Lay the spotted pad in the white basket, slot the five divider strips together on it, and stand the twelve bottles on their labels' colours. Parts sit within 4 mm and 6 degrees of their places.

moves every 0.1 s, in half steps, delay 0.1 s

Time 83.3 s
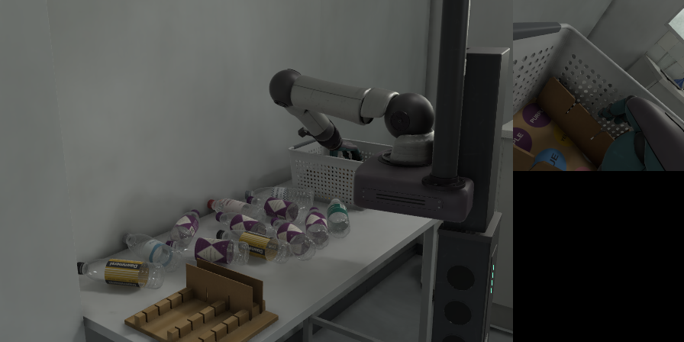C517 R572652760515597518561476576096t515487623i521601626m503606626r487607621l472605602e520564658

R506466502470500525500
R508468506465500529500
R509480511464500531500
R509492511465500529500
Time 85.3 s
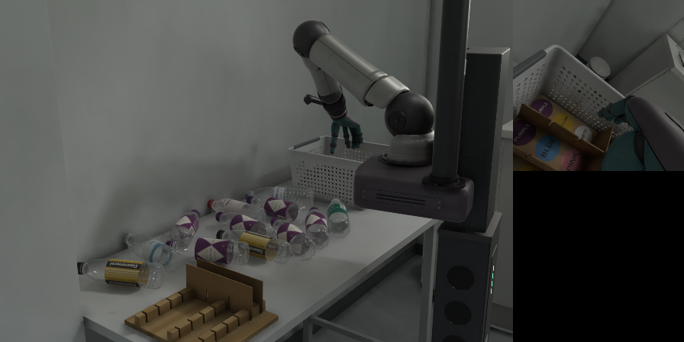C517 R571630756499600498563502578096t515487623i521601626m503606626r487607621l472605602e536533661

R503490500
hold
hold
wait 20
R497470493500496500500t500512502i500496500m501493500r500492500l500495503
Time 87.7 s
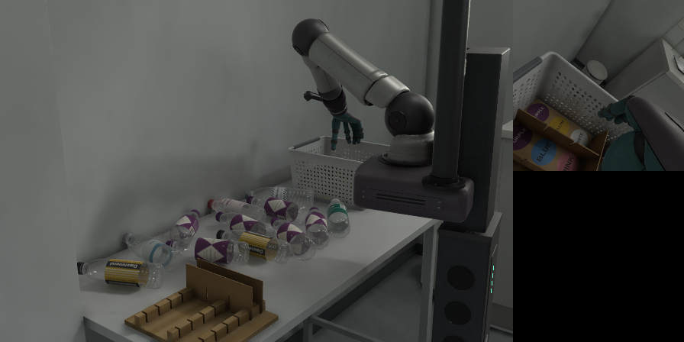C517 R571628756500600500563500578096t515487623i521601626m503606626r487607621l472605602e535531659

R489442485498492499500t500517502i500491500m501489500r500487500l500491505
R469428461498480499500t500515501m500490499r500488500
R449438437494468498500t500510499i501495498m500489499r500488500l500490504
R431462420493458500500t500510500i500494499m500489500r500487500l500490503
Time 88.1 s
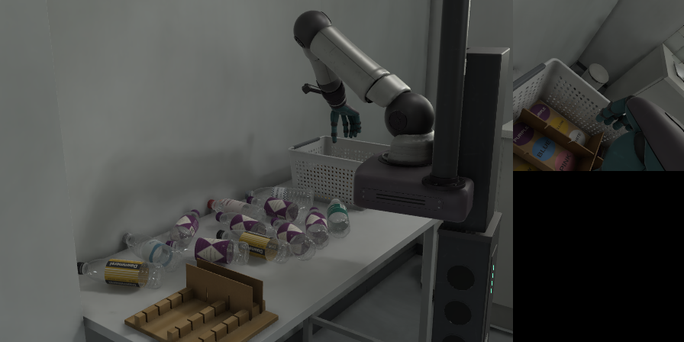C517 R568620753500600499558501582075t515504625i521592626m504595625r487594621l472596607e536526656

R424482413491454499500t500513500i500490500m500488500r500488500l500491502
R423494412491452499500t500513500i500488500m500488500r500488500l500486501
R424498410491452499500t500510500i500489500m500488500r500488500l500488500
R425498408493452500500t500509500i500488500m500488500r500488500l500489500
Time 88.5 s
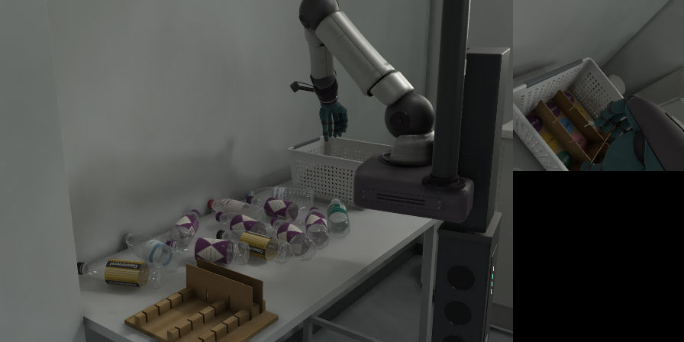C517 R556617739502600495535504594048t515518624i521580626m504580625r487579621l472581610e539514644

R426500407493452500500t500509500i500488500m500488500r500488500l500489500
R428500408493452500500t500502500i500494500m500496500r500497500l500496500
R429500406493452500500t501504499i500497499m500498499r500496500l500495500
R432498406493450500500t500503500i500496500m500496500l500497500
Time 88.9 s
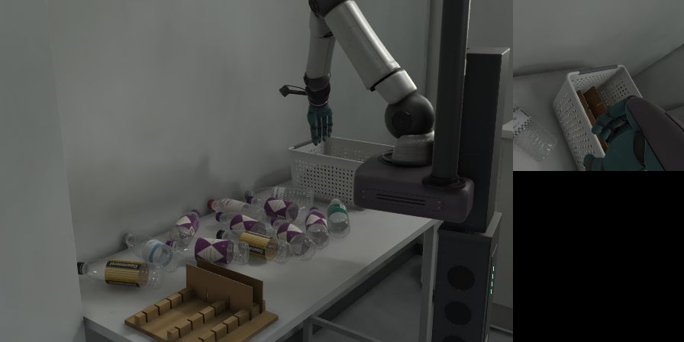C517 R544617723505600492508508599029t515525625i521569626m504569625r487568622l472570609e544505635

R433498404493452500500t500503500i500497500m500498500
R435498405493452500500t500505499i500496500m500498500
R436498404494452501500t500501500i500499500
R437500402494452501500t500505499i500497499m500498500
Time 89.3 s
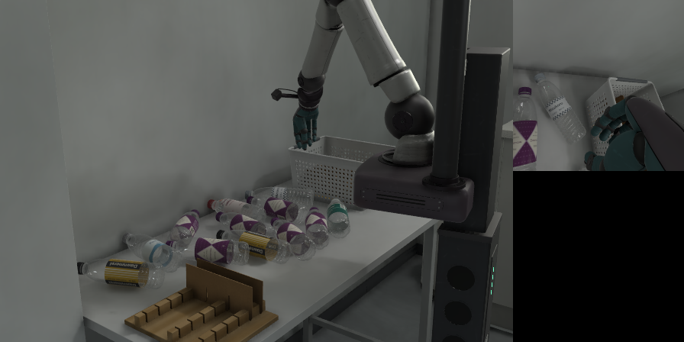C517 R532617707508599490480512597021t515530624i521565625m504566625r487565622l472567609e551499628

R440500401494452501500t500500501i500499500m500499500
R441500400494452501500t500505499i500497499m500499500
R441498400494450501500t500498500i500501500m500499500
R444498399496450502500t500498500
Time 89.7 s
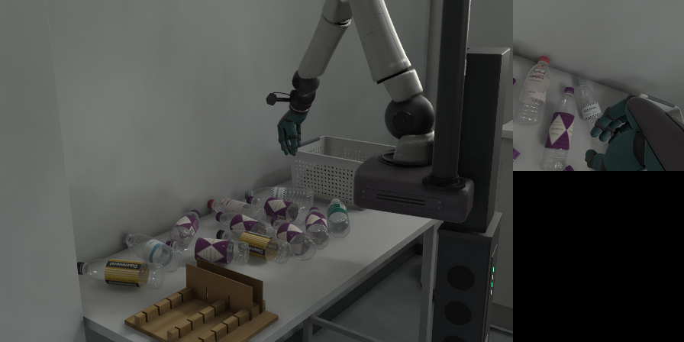C517 R522617691511599489454514588016t515533624i521563625m504565625r487565622l472567609e558495624

R445498398495452504500i500502501
R447498397495452504500
R449498396496452502500
R451498395496452502500
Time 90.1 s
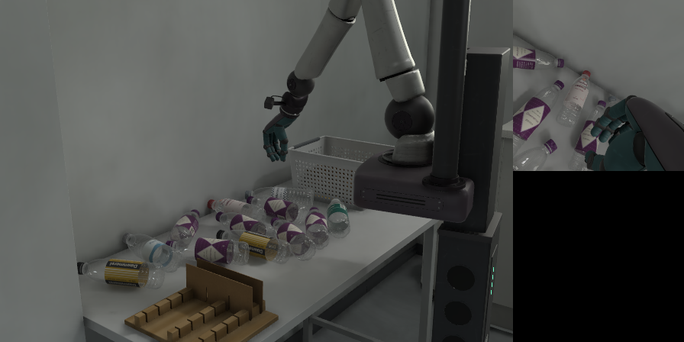C517 R512617674512599490431516571020t515530624i521565626m504564625r487565622l472567609e564493622

R451498395496452502500
R454498395495452504500
R455498393497452505500
R458498392498452503500
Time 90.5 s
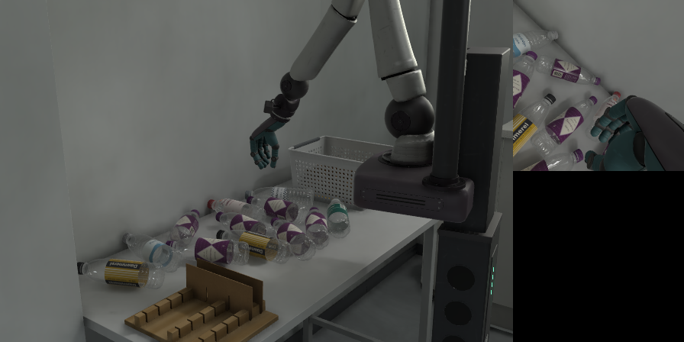C517 R504617657514599492414516549020t515530624i521565626m504564625r487565622l472567609e567491622

R458498392498452503500
R459500391498452503500
R462500390497452505500
R463500389497452505500
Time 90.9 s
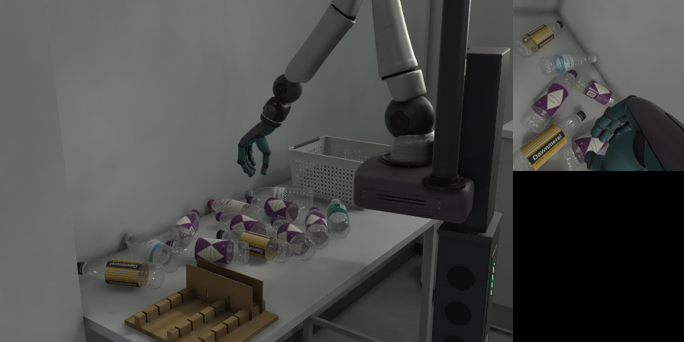C517 R497617639514599495404515523020t515530624i521565626m504564625r487565622l472567609e568491623

R466498388497452505500
R466498388497452505500
R469498388495452507500
R470498389497452508500
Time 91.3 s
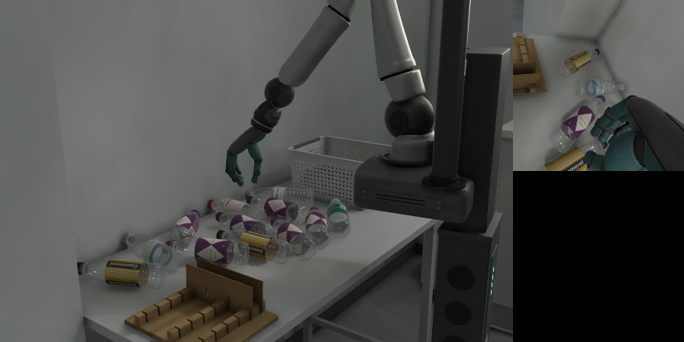C517 R490617621513599498401512496020t515530624i521565626m504564625r487565622l472567609e566493625

R473500388497452508500
R474498387497452508500
R476500385497452508500
R478498385497452508500
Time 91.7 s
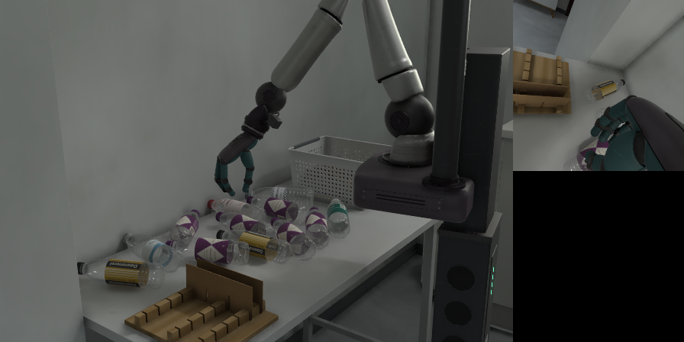C517 R485617602509600499405508468020t515530624i521565626m504564625r487565622l472567609e561495628

R480498386497452508500
R481498384497452508500
R483500385497452508500
R486502385496452509500
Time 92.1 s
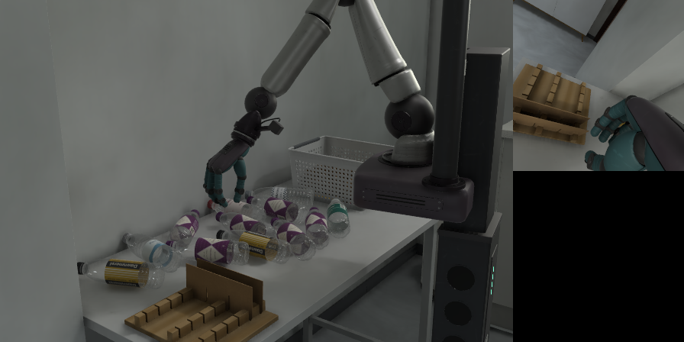C517 R481617583505600500418504443020t515530624i521565626m504564625r487565622l472567609e553499630

R486508385494452508500
R486532390496454509500
R488560399497458508500
R492594424498468506500
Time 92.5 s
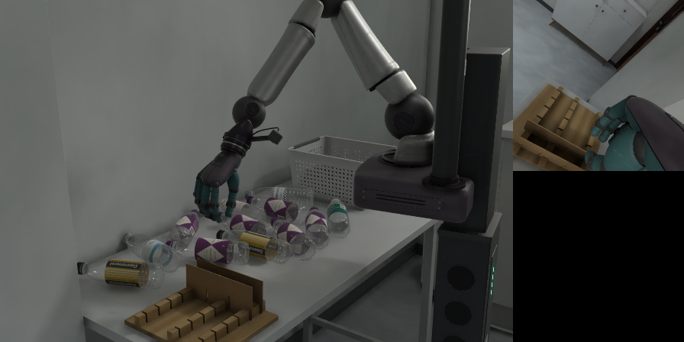C517 R478620564501600499436500423020t515530624i521565626m504564625r487565622l472567609e542505630

R497614452498480503500
R501612478
R503596492
R504560498
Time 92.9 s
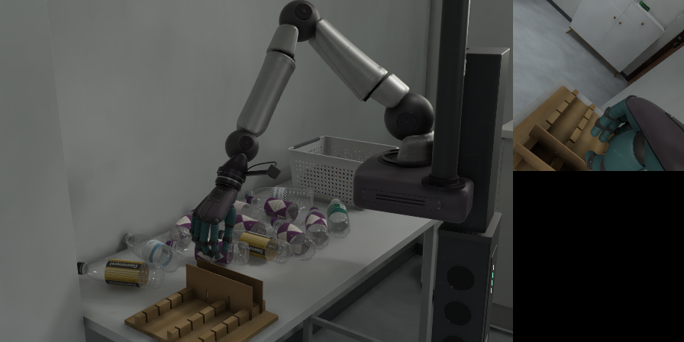C517 R477638556499600498446498416020t515530624i521565626m504564625r487565622l472567609e526519628

hold
hold
hold
hold
hold
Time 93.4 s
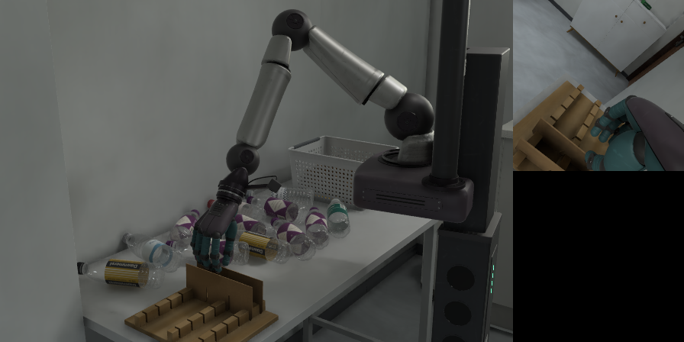C517 R477643555499600498446498416020t515530624i521565626m504564625r487565622l472567609e521524628

hold
R502498504
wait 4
R505520503
R507542505
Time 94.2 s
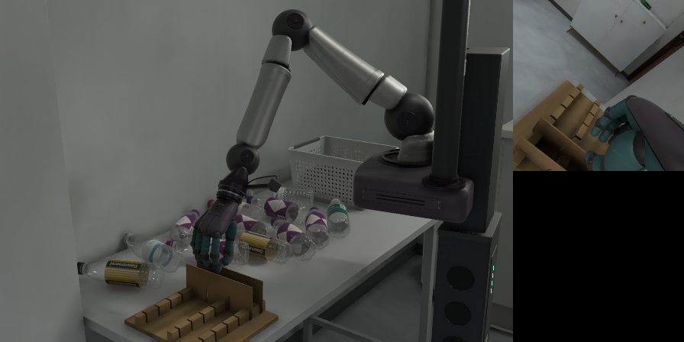C517 R477643556499600498445498416020t515530624i521565626m504564625r487565622l472567609e521524628

R505558503
R501556498
R500538497
R501520498
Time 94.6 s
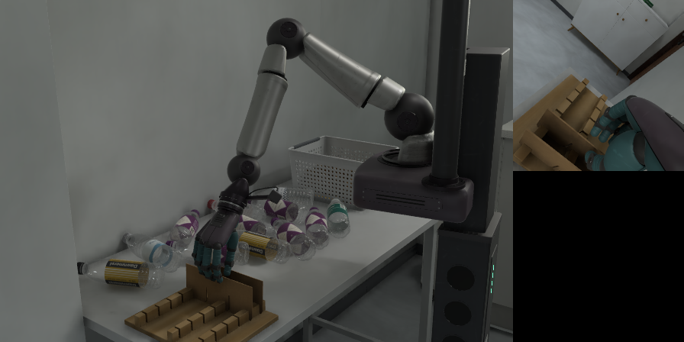C517 R477651556499600498445498416020t515530624i521565626m504564625r487565622l472567609e517530628

hold
Rt500504500i500494500m500496500r500495500l500494500
hold
Rt500504500i500494499m500495500r500495500l501494500
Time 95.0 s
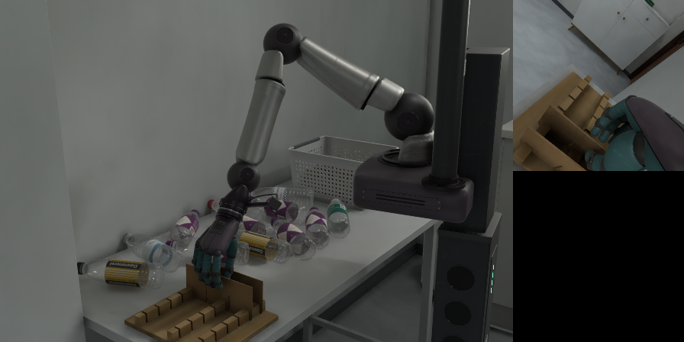C517 R477654556499600498445498416018t515530624i521564626m504564625r487564622l472566609e516532628

Rt500504500i500494499m500495500r500495500l501494500
Ri500495500m500495500r500495500l500494500
Rt500503500m500495500r500495500l500494500
Rt500504500i500496500m500495500r500495500l500496500
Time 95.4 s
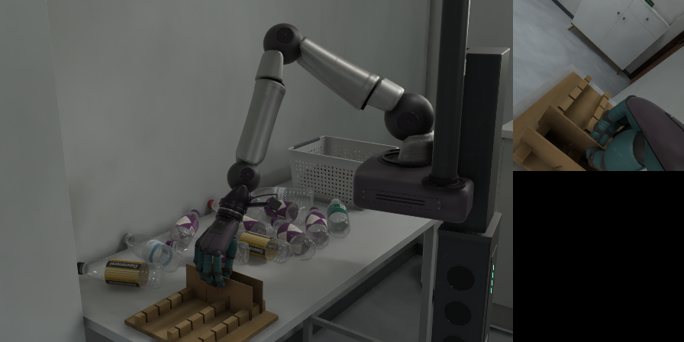C517 R477654556499600498445498416006t515536624i521556625m504557625r487557622l472557610e516532628

Ri500496500m500495500r500495500
R503494502t500504500
R503478502t500502499i500498499m500500499r500495500l500496500
R503456502t500505498i500497498
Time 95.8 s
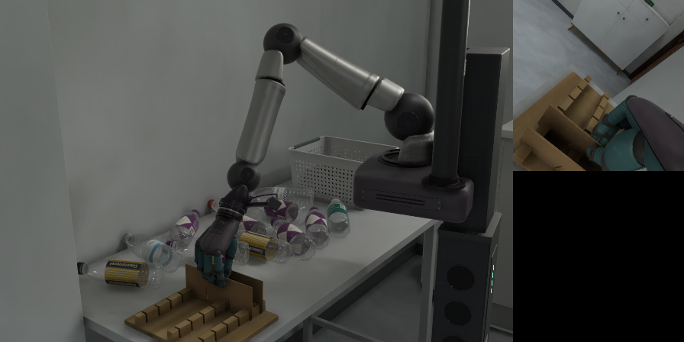C517 R477654556499600498445498416000t515538625i521553626m504552626r487551622l472553610e516532628

R503432500
R503414500t500507498i500496499m500498500
R503394500r500498499
R503384502i499495499l500499500
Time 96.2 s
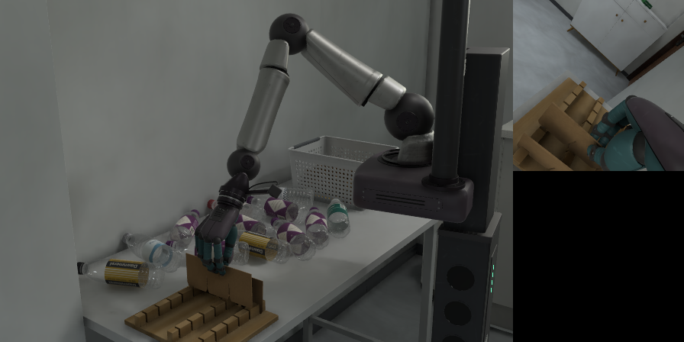C517 R477645556499600498445498416000t515538624i521553625m504552624r487549622l472550610e521525628

R503388502
R503408502
R502442501
R503470500
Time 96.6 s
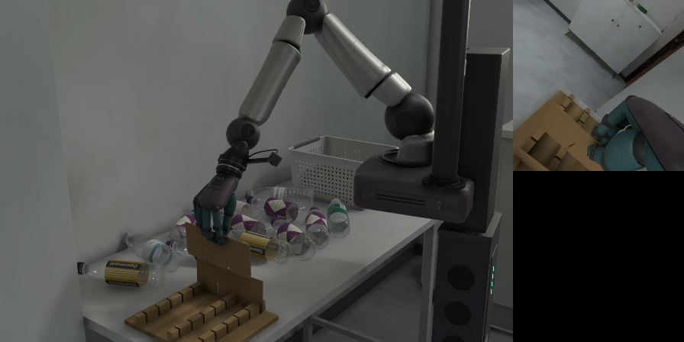C517 R477627556499600498445498416000t515538624i521553626m504551625r487548622l472549610e531513629

hold
hold
hold
R502472504t501508498i500494498
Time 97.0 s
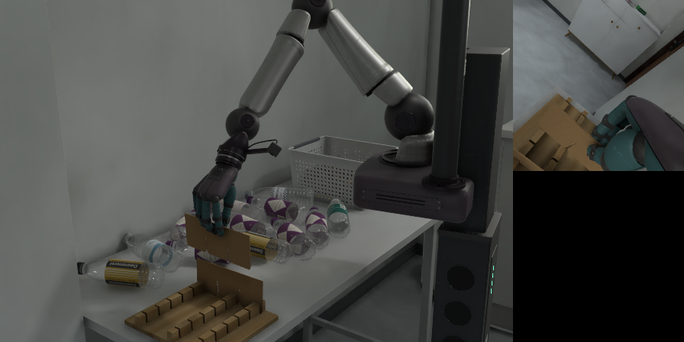C517 R477623556499600498445498416000t515538624i521553626m504551625r487548622l472549610e533512630

R502442511499502502500t501512496i500492497m500498499r501498499
R506412533499506502500e570452515
R514404561499512502500e590446524
R518422593500518500500m500498499e598452537
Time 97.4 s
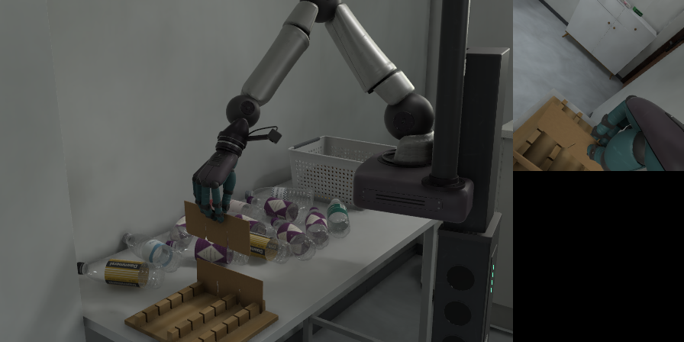C517 R477614559498600498444497417000t516539624i521552626m504551625r487548622l472549610e539508631

R523450617500522500500
R525476632500526500500
R526490638500528500500
R527498639500528500500
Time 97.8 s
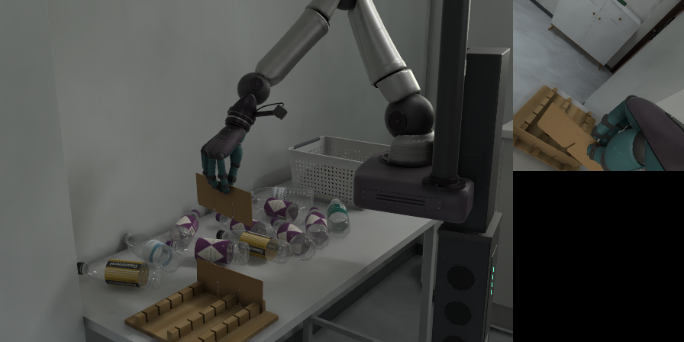C517 R481606578497600498434497425000t516539624i521552626m504551625r487548622l472549610e555501638

R530500638500528500500
R533500638500526500500
R536498637500528500500
R538498637500528500500
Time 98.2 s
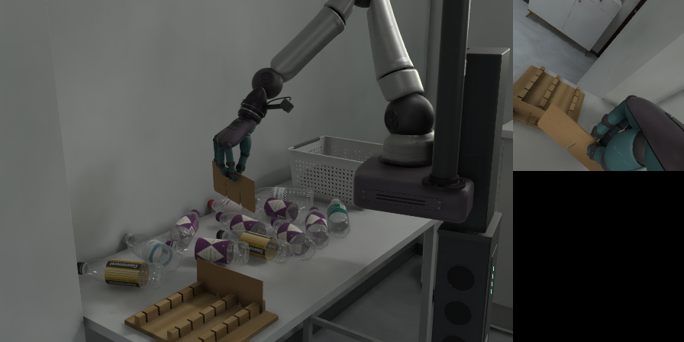C517 R485606601497600498423496437000t516539624i521552626m504551625r487548622l472549610e568500647

R541500636500528500500
R542500635500528500500
R545500634500528500500
R548498634500528500500
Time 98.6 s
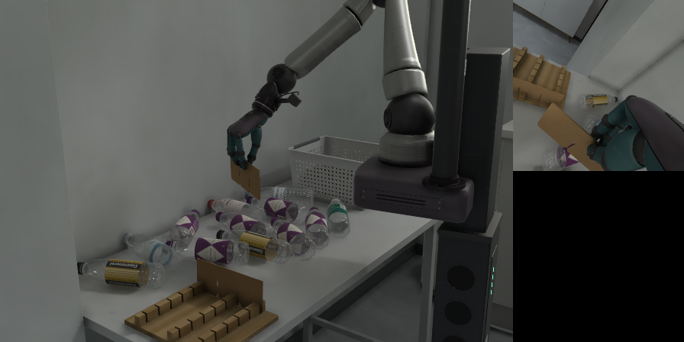C517 R491606623496600498413496450000t516539624i521552626m504551625r487548622l472549610e582501652

R549498632500528500500
R552498632500528500500
R553500630500528500500
R556500629500528500500
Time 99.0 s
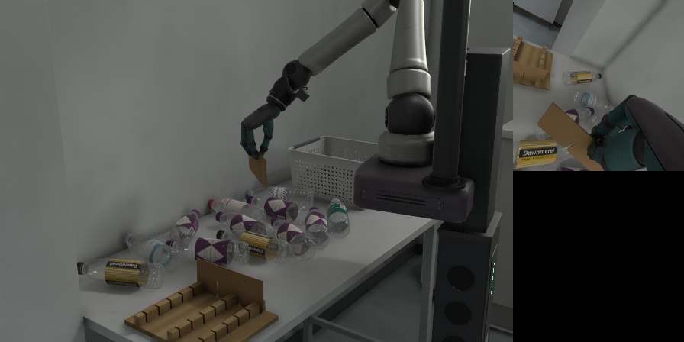C517 R499605645496600498406496465000t516539624i521552626m504551625r487548622l472549610e595502655

R559500629500530500500
R561498626500530500500
R564498625501530498500
R565498624501528498500
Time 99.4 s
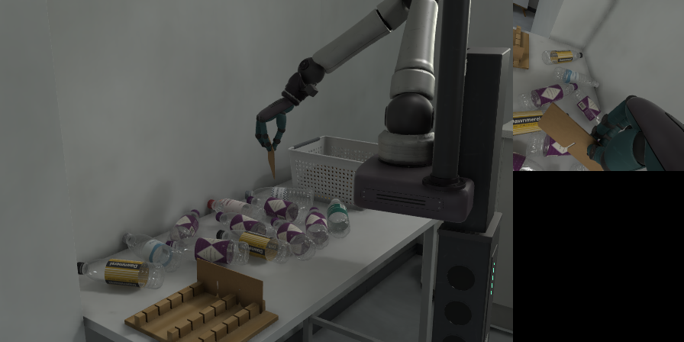C517 R509606667495600499402495481000t516539624i521552626m504551625r487548622l472549610e606505656

R566500625502528501500
R570500623502528501500
R572500621502528501500
R575498619500528500500i499492497r500499500e526510501
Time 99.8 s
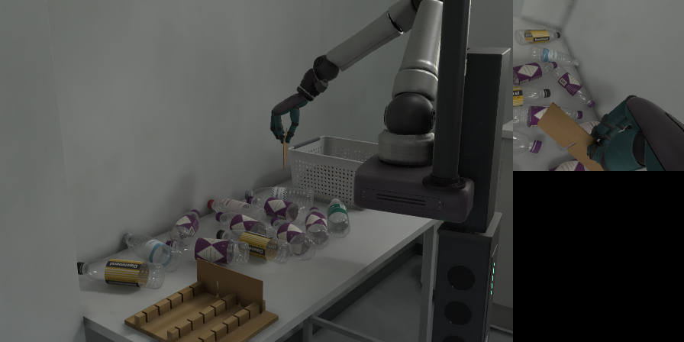C517 R520606688495600500400495497000t516539624i521552626m504551625r487548622l472549610e613507656

R575498619500528500500e522512503
R577498617500528500500e523514506
R579500614500528500500
R582500613501528498500
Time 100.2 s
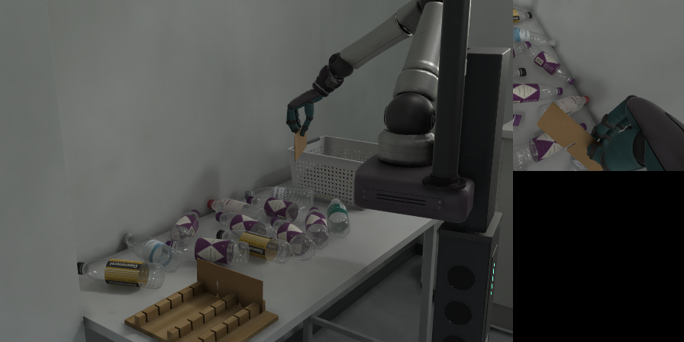C517 R532606708495600500401495513000t516539624i521552626m504551625r487548622l472549610e618509657

R586500611503528500500
R586498611502528501500
R588498608502528501500
R589500606500528500500
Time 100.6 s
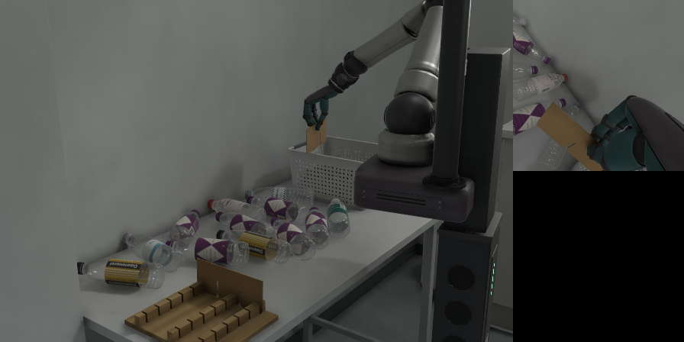C517 R546606727495600501404495529000t516539624i521552626m504551625r487548622l472549610e622513659

R589504604500528500500r501498499
R585518599501526498500
R577536588501524498500
R561554567503518500500
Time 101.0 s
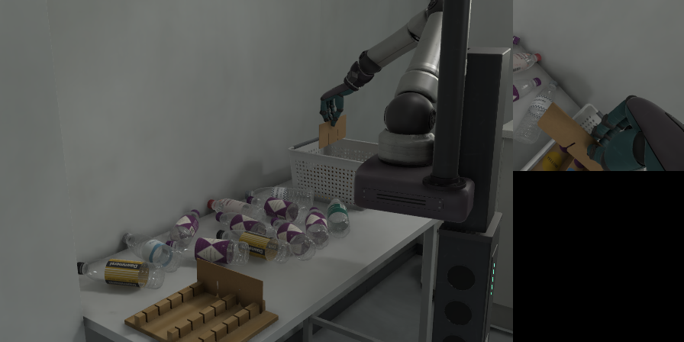C517 R561607744495600502410495544000t516539624i521552626m504551625r488548622l472549610e624518662

R543568547502514501500
R525578527
R512584514
R505584503501502498500
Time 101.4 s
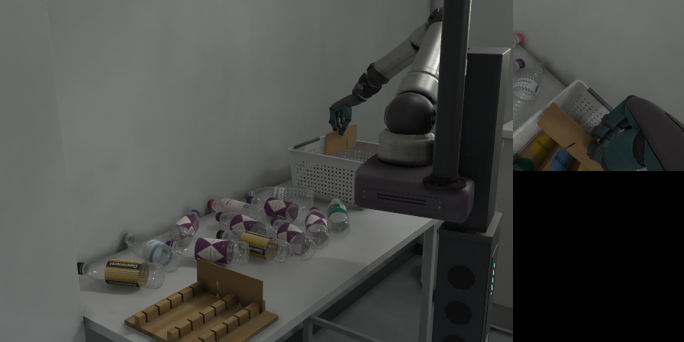C517 R568619752495600502414494550000t516539624i521552626m504551625r488548622l472549610e627526668

R501576498
R500550497
hold
R501506498
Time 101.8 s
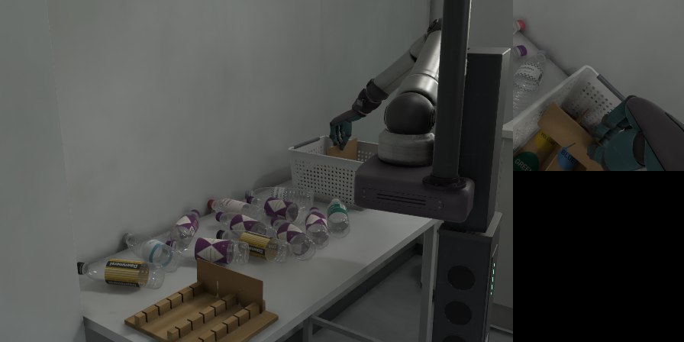C517 R568630753495600503414495551000t516539624i521552626m504551625r488548622l472549610e628533673

hold
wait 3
R498498496
hold
hold
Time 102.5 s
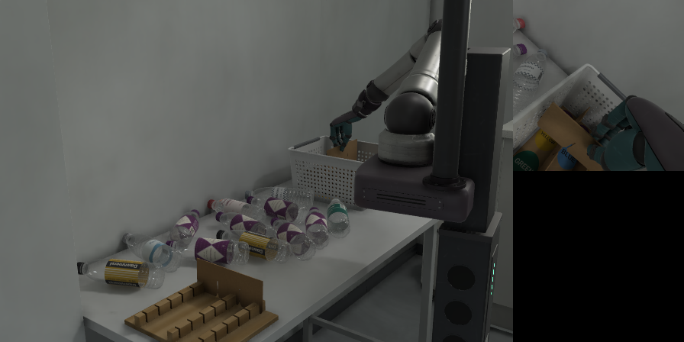C517 R568631753495600503414495551000t516539624i521552626m504551625r488548622l472549610e628533673

hold
hold
R501510496
R501522496502502501500
R501538496
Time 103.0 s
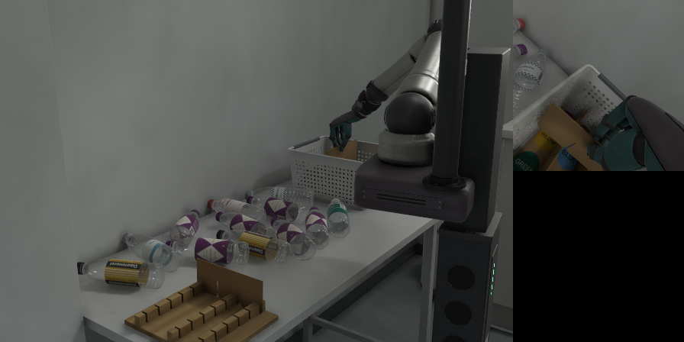C517 R568632753495600503414495551000t516539624i521552626m504551625r488548622l472549610e628533673

R502544497
R501550498
R500550497i499491496m500497499r500499499
R500548497
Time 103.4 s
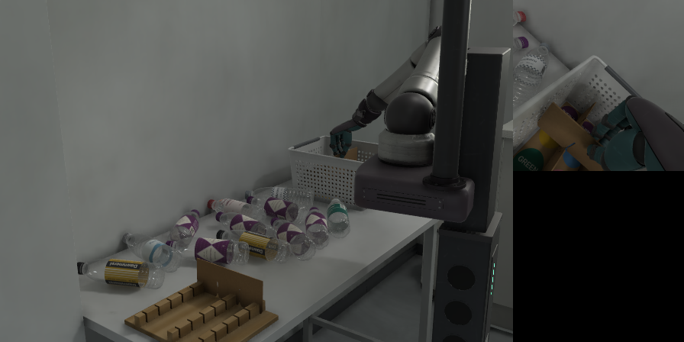C517 R568639752495600503415494552000t516539624i521552626m504551625r488548622l472549610e629538675

R500546497
R501544498
R502544501
R502542501
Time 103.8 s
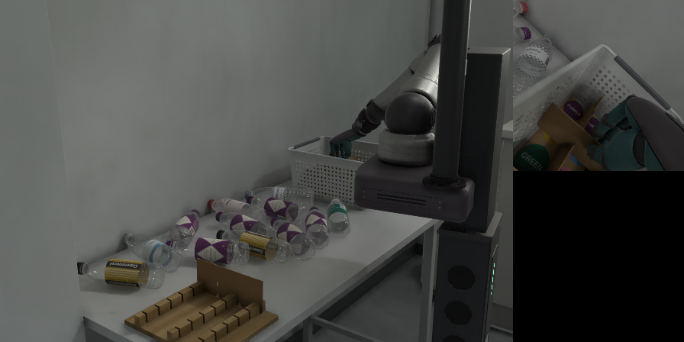C517 R568647752495600503415494552000t516539624i521552625m504550625r488548622l472549610e630544677

R503540502
R505534503
R505528503
R502518501
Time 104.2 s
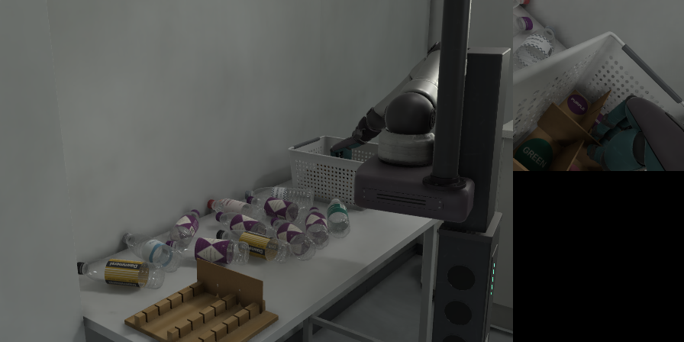C517 R569654753495600503414494551000t516539624i521552625m504550625r488548622l472549610e630549679

hold
hold
hold
Rt500506498i499496498m500499499r500499500
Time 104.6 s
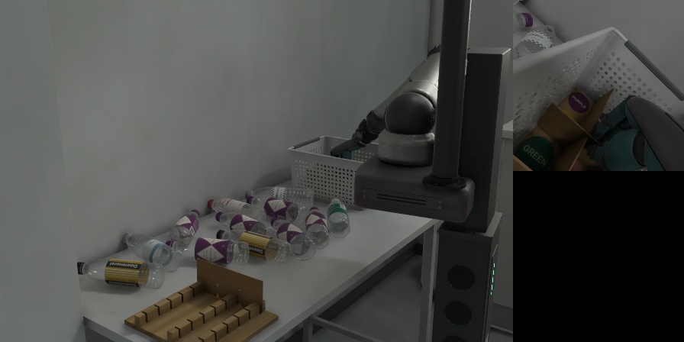C517 R569655753495600503414494551000t516539624i521552625m504550625r488548622l472549610e630551680

R501500498t500499500i500499500m500499500r500499500
Rt500498500i500502500m500502500r500502500l500502500
Rt500496500i500504500m500505500r500503499l500505500
Rt500492500i500513501m500508499r500517501l500511500
